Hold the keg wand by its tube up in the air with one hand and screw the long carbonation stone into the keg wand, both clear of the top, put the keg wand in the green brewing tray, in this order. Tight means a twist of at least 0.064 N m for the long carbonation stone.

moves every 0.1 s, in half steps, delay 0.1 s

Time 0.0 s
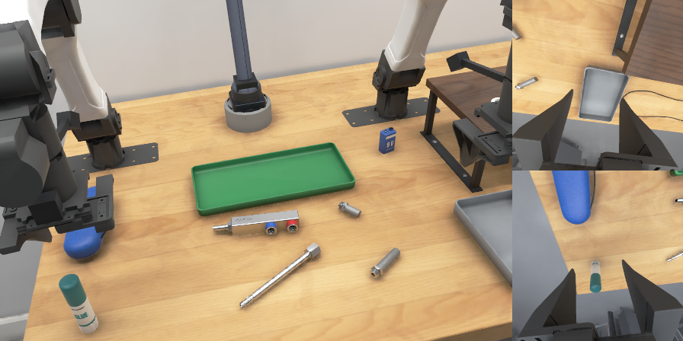C537 R431609366500600502598499519075 L576610394499600501598501519075

hold
R518500501498506500500 L494494500496492506500
R546500503494514500494 L484486503491478517496
R580496500488524499500 L470474506488462529500
R610490500482530497493 L463462509485450537495
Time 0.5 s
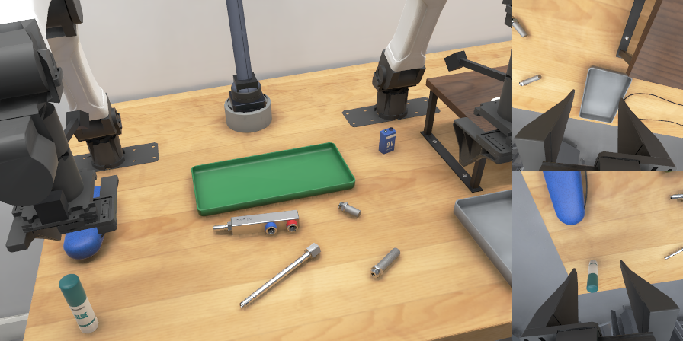C537 R435610366500600501599500514069 L574610394494600499596507526071

R629502505484536497500 L455454509485442545500
R641524514488540497493 L447448510486436553496
R651532513488544495500 L443446512488434561500
R659532509487546491493 L441444512491436567496
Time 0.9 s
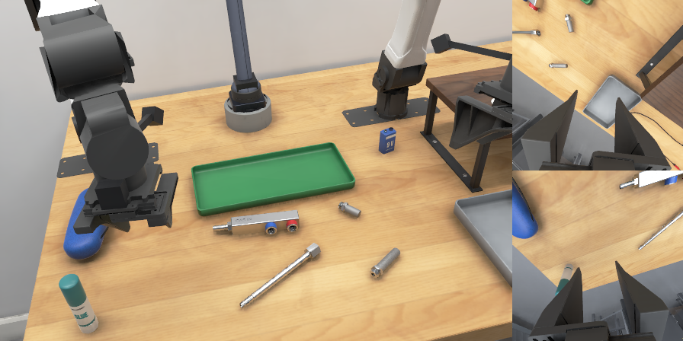C537 R457611368502600492600497493055 L566603396470594485577533555062

R659528507489546487500 L441442512495438571500
R657522507489546485494 L439440512499442572496
R659518507489544483500 L441440514501448572500
R661514508490544479500 L443442516503456572500
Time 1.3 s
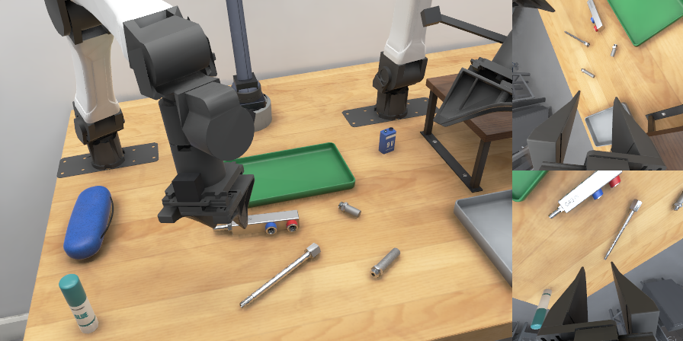C537 R483615369507599485594489467042 L556593398443575467533558575054

R663514508492544476500 L447448516505464566500
R661516508494544476500 L451454514506474560500
R653522507496540476500 L461462511505482548500
R645532506498536478500 L471470510505488538500
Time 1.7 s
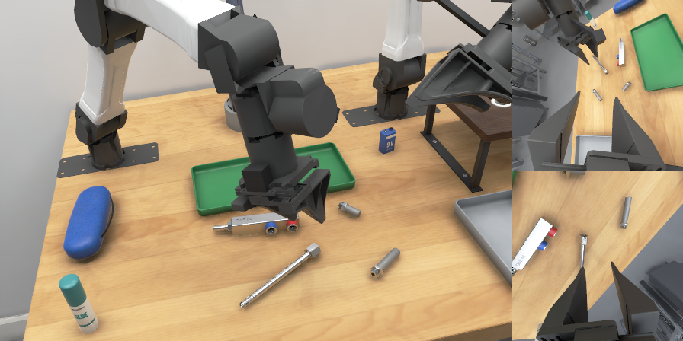C537 R510617371515596478579475445042 L547585400427552456495560580054

R623544503501526486500 L479480510504492526500
R596558499
R572558497500506500500
R554552496
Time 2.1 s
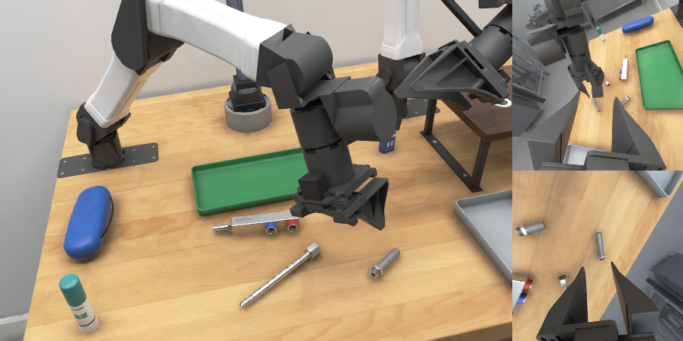C537 R529624372519595477569470434042 L544582400423543453483557581054

R538536493 L494496504498502504500
R520522497500500500500
hold
hold
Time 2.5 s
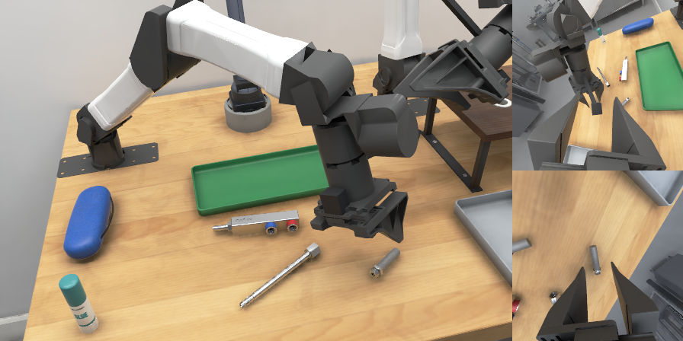C537 R534628371520595476568469434042 L544582400422543453483557581054

R502516500500502502496
R493530490504506502500
R487546483508510503493
R485560481508510505500
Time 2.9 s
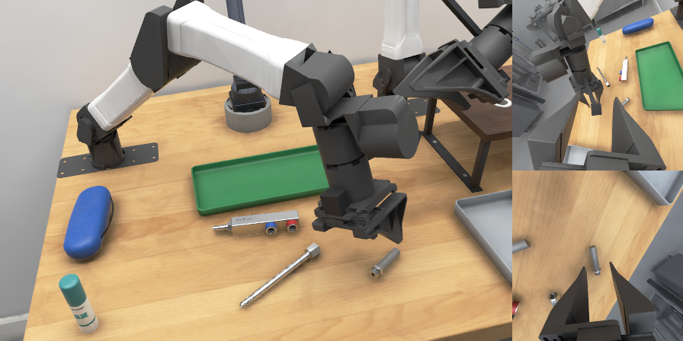C537 R534629370520595476567469433031 L544582400422543453483557581054

R484564479508510505494
R491556483
R495546488504504502495
R498536494
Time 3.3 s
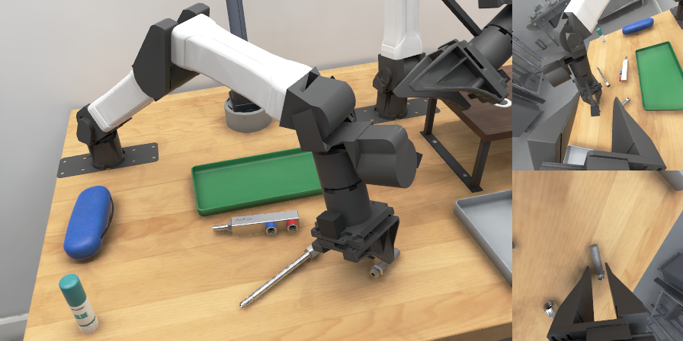C537 R533636367517596478565473429020 L544582400422543453483557581054

R500530498
hold
hold
R498520498502502502490
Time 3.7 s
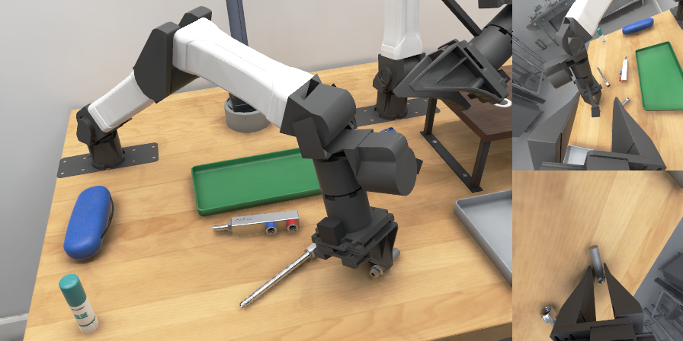C537 R533637367517596478565472429020 L544582400422543453483557581054

hold
R498520498502502502496
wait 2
R494478502502502498500
R488438507
R471412518508504495500
R460390525515506491500
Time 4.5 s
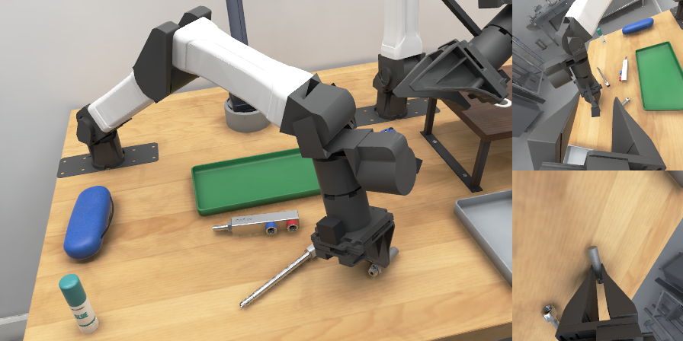C537 R532637367516597479565474429012 L544582400422543453483557581054

R444378528525510480500
R430378527534514473500 L492500501
R416396532540516473500 L475512490498500500500
R418414532540516477500 L452526475500500500500
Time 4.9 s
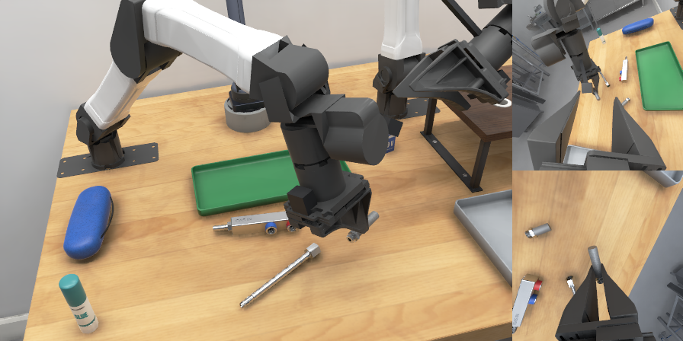C537 R523620372523597491560479423012 L544582400422543453483557581054

R428426533537514479500 L429544459502500498500
R440434528531514480500 L414556448504500500500
R452444524525512482500 L406560443
R461454519519510487500 L401564441
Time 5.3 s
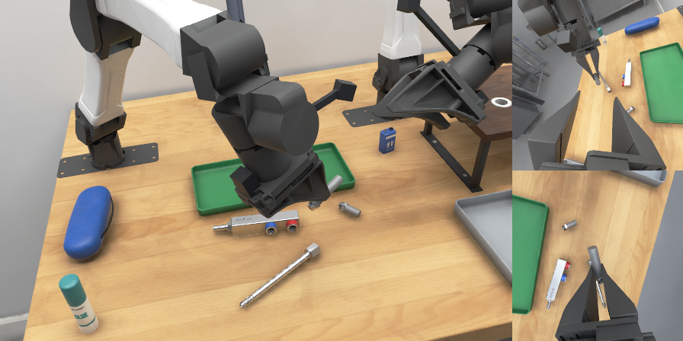C537 R511609376535593509552489415012 L534588394422543454483556581054

R477466512 L410560446
L421554456
R494486506504502496500 L437536462500498500500
L450522468498498500500
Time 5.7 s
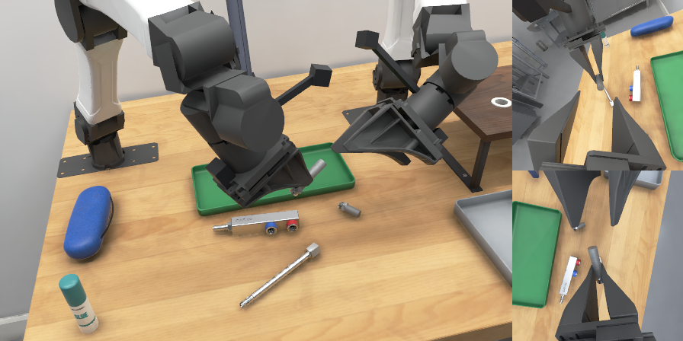C537 R507604378539591514548493413012 L519597385422542454482556581054

R496486504 L468514478
hold
hold
hold
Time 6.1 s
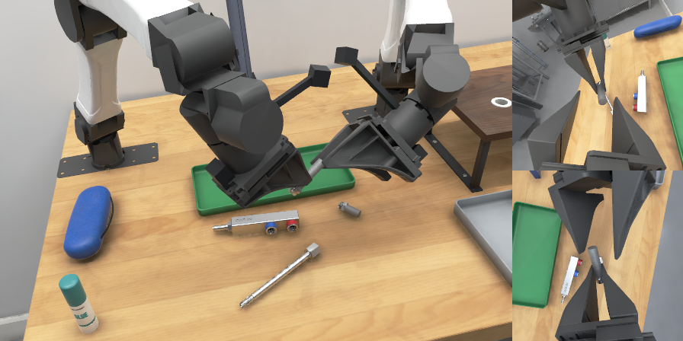C537 R506604378539591515548494413012 L512600381422542453482556581054

L494502498498496498490
L492508503498492496476
L488510505498492496500
L488510505498494496491
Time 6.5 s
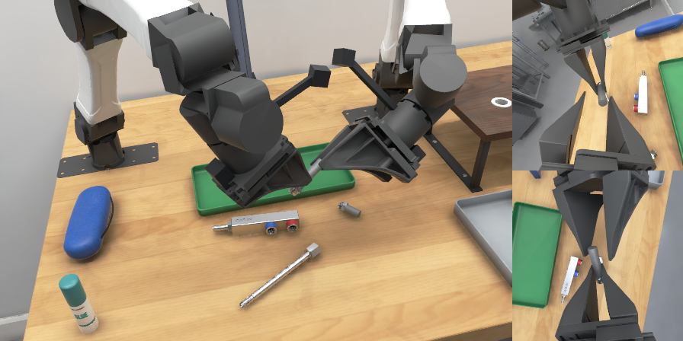C537 R506605378539591515548494413012 L512600381423542452481557580030

hold
L494498500496496498500
hold
hold
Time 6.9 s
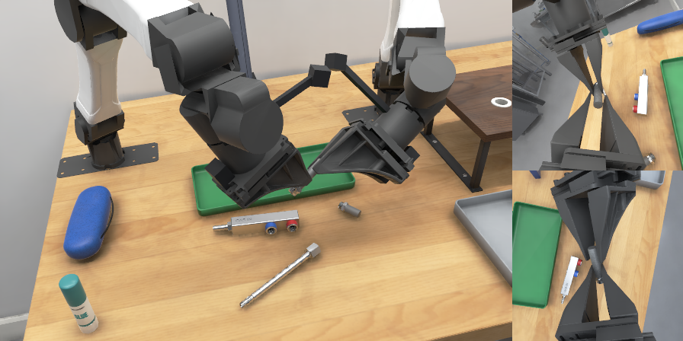C537 R506604378539591515548494413012 L511602381425544450480557580021

hold
L498496502498500500487
hold
hold
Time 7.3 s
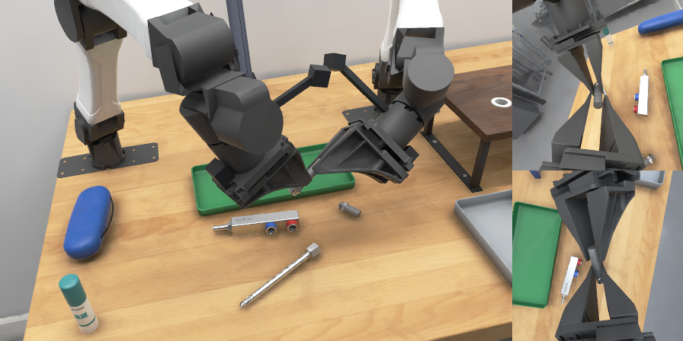C537 R507604378539591515548494412012 L510602381426544449480557579012

hold
L498496502
L498496502498500500490
hold
hold
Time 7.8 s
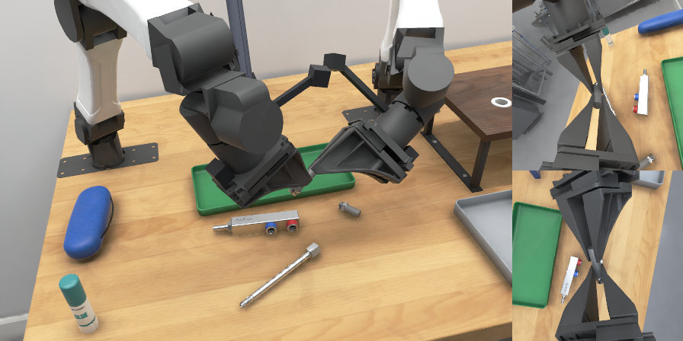C537 R507604378539591515548494412012 L510602381426544449480557579012

hold
hold
R496486502502502496530
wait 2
R498486502500502498500
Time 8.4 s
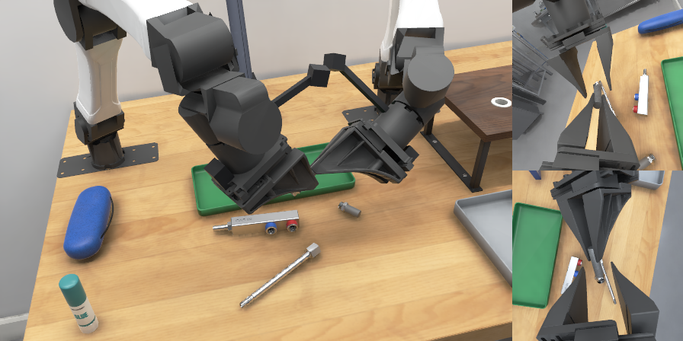C537 R506604378540590516548494412042 L510602381426544449480557579012

R486492495500500500500 L511492509
R464500479498498504500 L532484524500500500500
R462520471493492517500 L555466538
R478550474484482533500 L575444543498502502500
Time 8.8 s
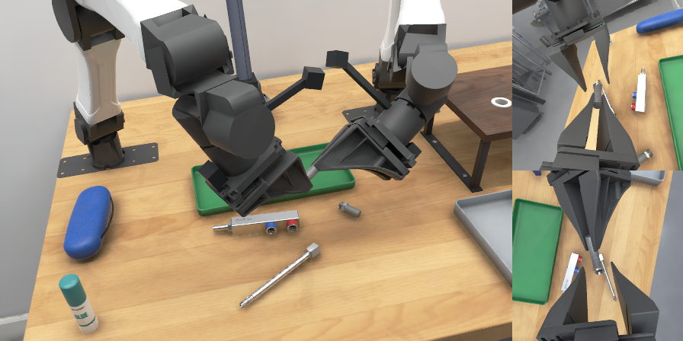C537 R503605377538591516549495413042 L513601383426544450480557580012

R500578478477474546500 L586432546496504502500
R509598479474472554500 L588432550496506504500
R513602489479474548500 L582430548494506504500
R510598495486482533500 L573434545494506504500
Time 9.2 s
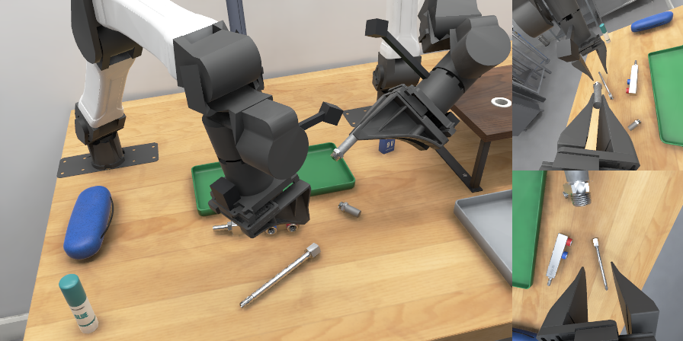C537 R503616372512599506561498420042 L528593391425544451481556580012

R506586500 L561444536496506504500
R506568500496494506500 L550460524498506504500
R502554502 L535472515498504506500
R498542504
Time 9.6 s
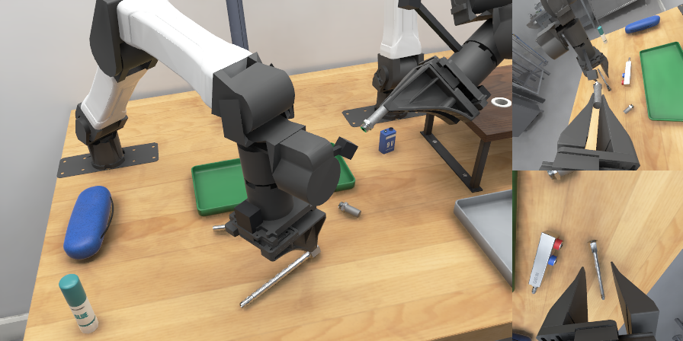C537 R504628371503600501565499424042 L538586397423544453482556581012

hold
hold
hold
R496526504505504508496
R496536504509508511486
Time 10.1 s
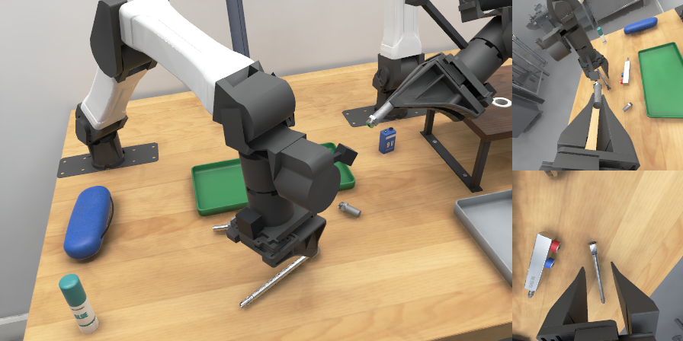C537 R504630372503600501565499424042 L539586397423543453482556581012

R496546504509510511500
R500548502507506508494
R500540502502504504500
R502532502500502502495
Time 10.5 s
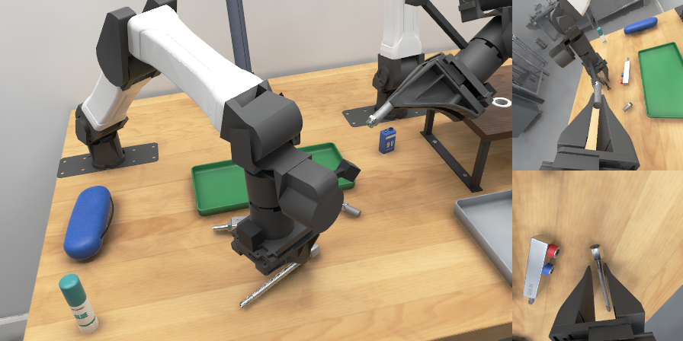C537 R503636372498600506561506421022 L539586397423543453482556581012

R498528502
R498524504
R498522504502500504483
hold
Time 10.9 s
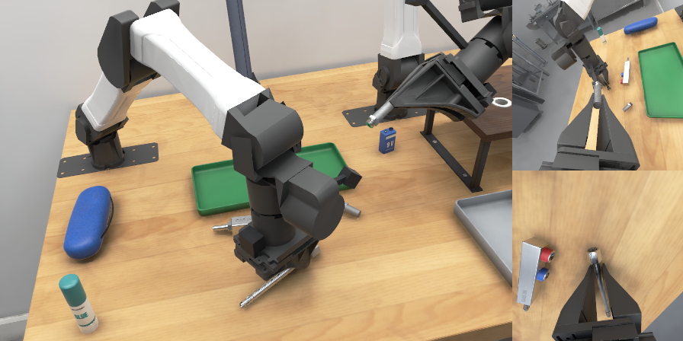C537 R504638372499600505561505421017 L539586397423543453482556581012

hold
hold
R500522502
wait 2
R498486500502500502500
R496450498504502498500 L498494496
R490410497509506483500 L475506490496500498500
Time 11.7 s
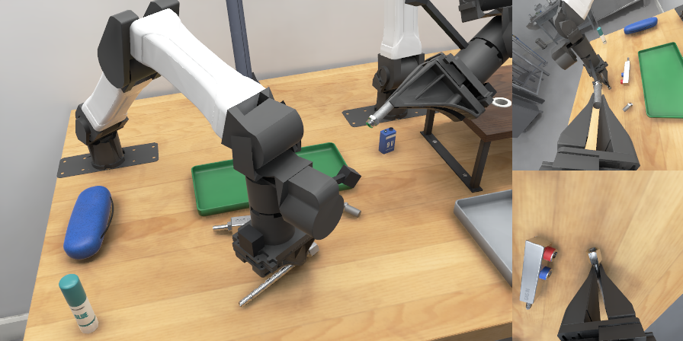C537 R503636372497600507561507421008 L539586397423543453482556581012

R483384491513510463500 L448520478493498492500
R473374486514514451500 L420540470493498488500
R467382488516516447500 L405550463495496490500
R468408496517514453500 L407546459493496492500
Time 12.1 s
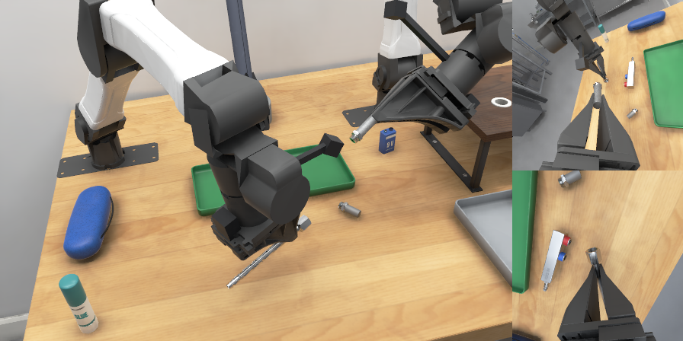C537 R499621371516597516557504418008 L530590393425545452484558580012

R476432502513510463500 L417540456494496494500
R486458503508506475500 L433530457496498496500
R492474501 L449522462496500498500
L468512474
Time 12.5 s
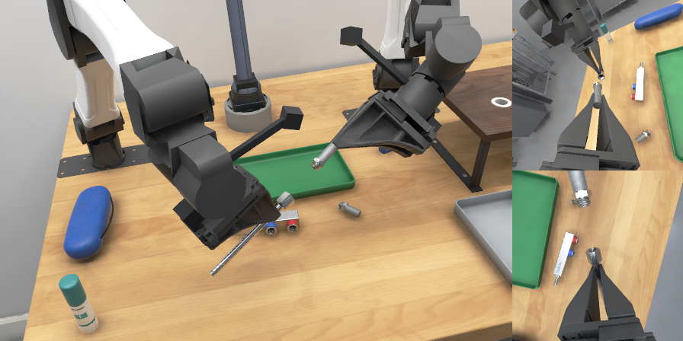C537 R496612371535591522552501414008 L517596386427546448484562577012

hold
hold
hold
R502488502500500496500 L487492483
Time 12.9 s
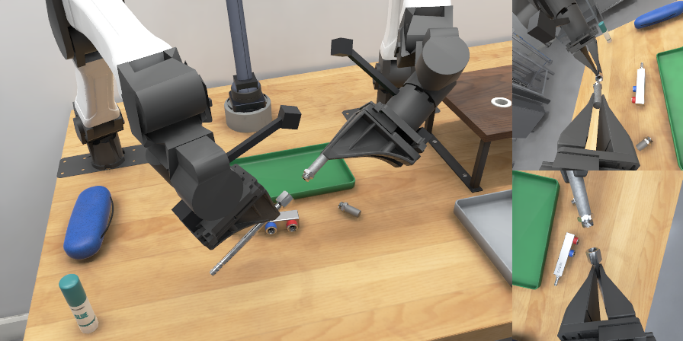C537 R495612371535591522552501414008 L515598385427546449485561578012

R502492504 L478498478496498500500
L476502476
L480502479498498500500
R502488500500500496500 L485500483
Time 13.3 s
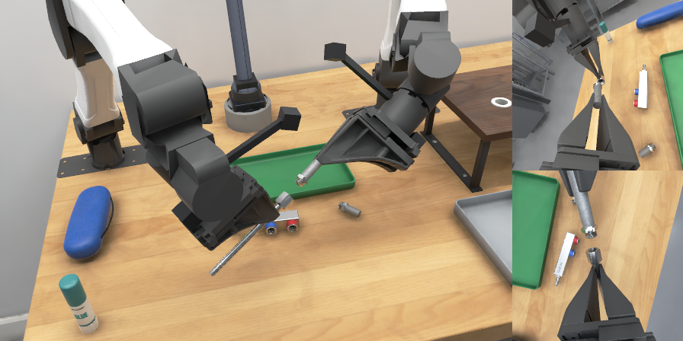C537 R495613371535591522552501414008 L512599383428547449484561578012

L487496485
L489494485
L489494485496500502500
hold
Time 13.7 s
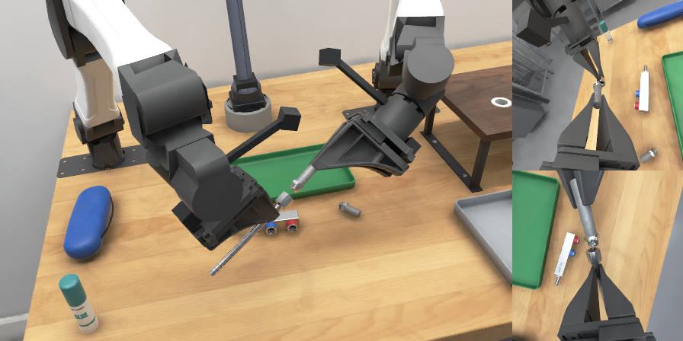C537 R495613371535591523552502414008 L510600382428547449484560578012

hold
hold
L496496496490506495500
L496500502481510487500
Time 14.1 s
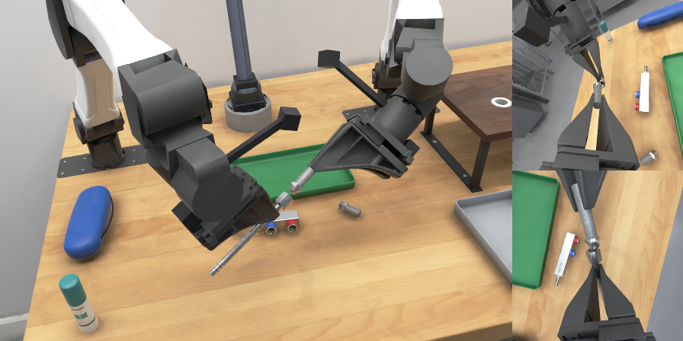C537 R495613371535591523552501414008 L510601381428547449484560578012

L496502504479512485500
L496502502483510489500
L496498500489506493500
hold
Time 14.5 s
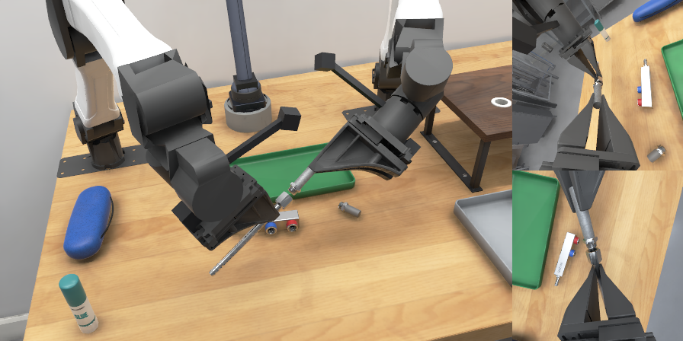C537 R495613371535591523552501414008 L510602382428547449493568573012

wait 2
L498494496500500502500
L498492494502498504500
R506486502502500494500
R508484503501500492500 L498492496502498504500
